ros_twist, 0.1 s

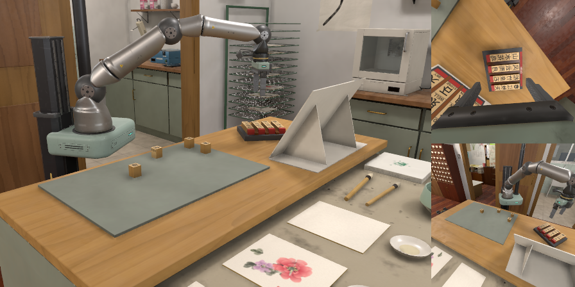R 668 242 195, 0 0 -100, -36 93 0, 100. Base. Camera 835 -1341 468, -21 93 -30, 98 22 1

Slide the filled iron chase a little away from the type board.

finished: true
